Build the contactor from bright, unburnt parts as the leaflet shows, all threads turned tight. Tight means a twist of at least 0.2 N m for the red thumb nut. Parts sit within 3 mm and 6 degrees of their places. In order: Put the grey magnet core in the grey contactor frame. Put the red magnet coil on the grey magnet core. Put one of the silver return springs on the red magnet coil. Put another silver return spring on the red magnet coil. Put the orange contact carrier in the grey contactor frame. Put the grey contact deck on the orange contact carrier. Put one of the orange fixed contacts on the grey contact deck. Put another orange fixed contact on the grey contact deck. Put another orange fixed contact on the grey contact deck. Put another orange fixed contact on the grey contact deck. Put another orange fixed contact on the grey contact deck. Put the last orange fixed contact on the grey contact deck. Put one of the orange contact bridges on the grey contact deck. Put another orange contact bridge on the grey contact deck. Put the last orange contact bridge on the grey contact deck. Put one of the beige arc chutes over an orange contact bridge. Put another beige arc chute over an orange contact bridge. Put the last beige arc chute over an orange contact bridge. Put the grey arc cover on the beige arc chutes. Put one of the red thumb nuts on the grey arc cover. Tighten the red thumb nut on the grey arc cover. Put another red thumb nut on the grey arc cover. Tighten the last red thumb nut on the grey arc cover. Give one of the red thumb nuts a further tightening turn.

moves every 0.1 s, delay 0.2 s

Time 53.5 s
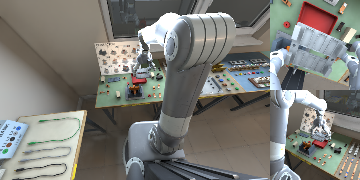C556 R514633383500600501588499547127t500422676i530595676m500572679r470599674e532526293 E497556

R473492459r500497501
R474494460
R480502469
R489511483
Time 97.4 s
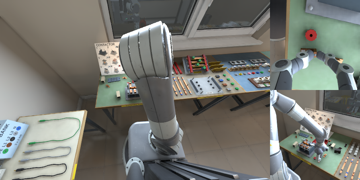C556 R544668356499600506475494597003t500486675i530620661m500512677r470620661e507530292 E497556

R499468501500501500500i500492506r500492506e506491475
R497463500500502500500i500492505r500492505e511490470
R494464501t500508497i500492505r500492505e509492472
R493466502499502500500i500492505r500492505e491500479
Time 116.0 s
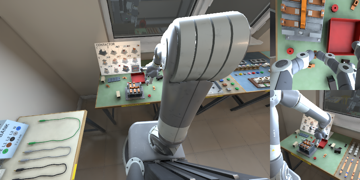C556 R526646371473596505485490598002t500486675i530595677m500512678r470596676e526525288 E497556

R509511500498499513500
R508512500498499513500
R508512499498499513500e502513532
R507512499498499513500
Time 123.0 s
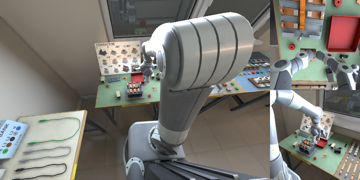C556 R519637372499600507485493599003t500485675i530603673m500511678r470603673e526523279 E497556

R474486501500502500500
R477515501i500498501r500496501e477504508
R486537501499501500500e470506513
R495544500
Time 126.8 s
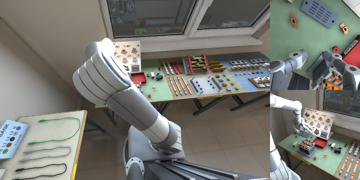C556 R455646378503600501585496553035t500470676i530624657m500528678r470622659e477545287 E497556

R459522504501530502500r500504496
R469528503501526501500
R483527502500517501500
R495521502500507501500
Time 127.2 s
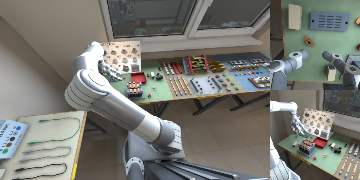C556 R437655379503600500600497509035t500470676i530624657m500528678r470622659e463561288 E497556

R501511501
hold
hold
hold
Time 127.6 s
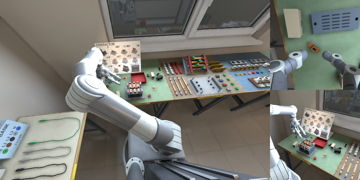C556 R435661380502600499600498503035t500470676i530624657m500528678r470622659e461564289 E497556

R500504500
R500509500
R500514500
R500515499t500503500m500496500r500503497
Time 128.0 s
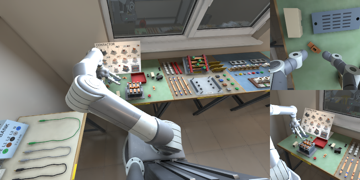C556 R435663380502600500600498503035t500470676i530624657m500528678r470622659e460565289 E497556

R500514499501500501500t500509500m500495500
R501512499m500495500
R501507500t500504500m500495500r500503497
Rt500504500m500495500
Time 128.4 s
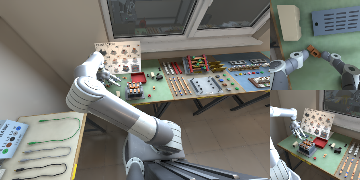C556 R435669379501600500600499503025t500476676i530624657m500524678r470621660e459567290 E497556

Rt500501500m500497499r500503497
Rt500504499i500494505m500493497r500500499
Rt500504498i500493506m500492497r500496503
Rt500506498i500493506m500492497r500494505
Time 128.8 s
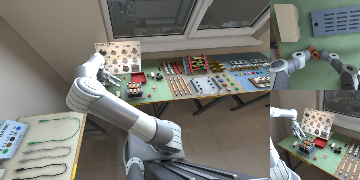C556 R435670380501600500600499503021t500477676i530623658m500521678r470620661e459567290 E497556

R500498500i500492506r500495504
R500493500t500504499i500492506m500494499r500497502
R500486500t500503499i500492506m500496499r500499500
R501474499500503500500i500494504r500501499
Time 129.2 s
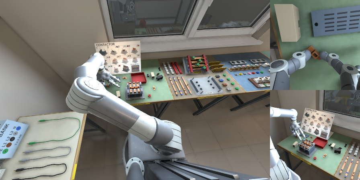C556 R435669380501600500600499503019t500478675i530614666m500521678r470612668e459567289 E497556

R503462499500507500500i500497502r500500499
R510455497500511500500i500500499m500495498r500497502
R518455495499514500500t500504499i500499501m500493498r500496503
R528461492499515500500t500505499i500496502m500492498r500493504e512481486
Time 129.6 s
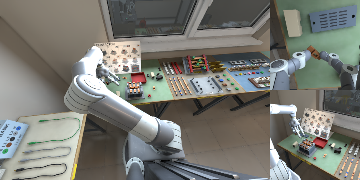C556 R437653379501600501600499493020t500478675i530608670m500521678r470610668e463560286 E497556

R537469490500514499500t500506498i500493504m500491497
R544478487499514499500i500495503m500490497r500495503
R548485486499515500500t500507498i500494503m500489496r500494503
R549489486500515500500i500495503r500493503
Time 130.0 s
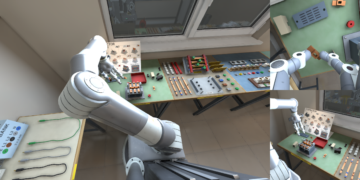C556 R453639375501600500596499471019t500478675i530603672m500521678r470604672e470550279 E497556

R549489485500514499500r500495502
R549489485499514499500i500496502m500489496r500495502
R550491486499515499500i500498501
R550494486499515499500
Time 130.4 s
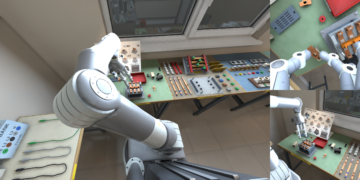C556 R474634368500600500587500450019t500479675i530598675m500520678r470597675e477542272 E497556

R548498486499513499500
R542511488500509499500
R533523491500505499500
R519526495
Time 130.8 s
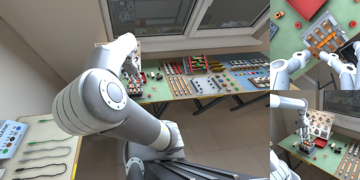C556 R494634362500600500575500434019t500479676i530597676m500520678r470595676e482538268 E497556

R507522498
R501513499
R500504500
Ri500499500m500491497
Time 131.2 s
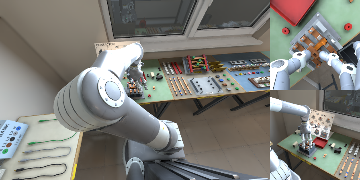C556 R500643360501600500574499433019t500479676i530597676m500520678r470595676e480540270 E497556

Rt500504499i500500499m500494499r500501500
Rt500503499i500504498m500496499r500506498
R499500499499498500500i500507496r500508496
R499501499499497500500i500508496m500495498r500508496
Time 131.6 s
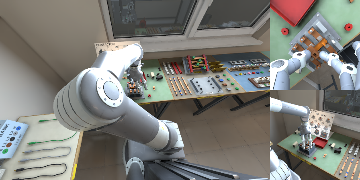C556 R500644360501600500574499433019t500478676i530597675m500521678r470597676e480540270 E497556

R500503500i500506497r500506496
R500505500
R500505500i500502498r500503498
R500505500
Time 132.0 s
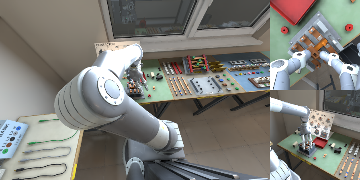C556 R499645360501600499576498435020t500478676i530606671m500521678r470605671e480540271 E497556

R501505500
R501505500
R500503500
hold
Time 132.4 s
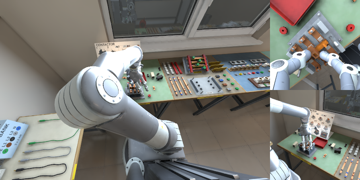C556 R499647360501600499576498435020t500478676i530606670m500521678r470606670e479541272 E497556

hold
Rt500502499i500501500m500496499
R500499500t500501500m500499500
Rt500499500i500499500m500501500
R500497500t500498500i500499500m500502500
R500490500t500497500m500503500
R501481500
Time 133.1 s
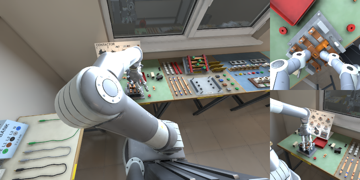C556 R499647360501600499576499435022t500478676i530606670m500523679r470606670e479541271 E497556

R507472501t500498500i500508495m500501500r500508495
R515467504500501500500t500496500i500510494m500502500r500513492
R529477508500502500500t500495500i500511493m500503500r500513491
R541493511499502500500t500495500i500509494r500510492
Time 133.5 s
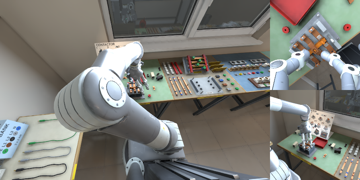C556 R501637361501600499576499435026t500475676i530610668m500525679r470610668e484537269 E497556

R547506514499503500500i500508494r500506495
R546513514500503500500i500507495r500504496
R544516512500503499500
R544518512r500501499
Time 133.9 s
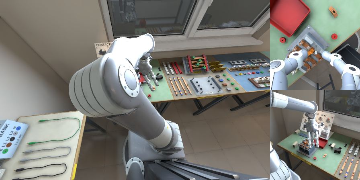C556 R519635366501600498573499432034t500470676i530621660m500527679r470623659e489535279 E497556

R542523512501502499500
R538528510501503500500i500502498
R529534507501503500500
R520537506501502499500
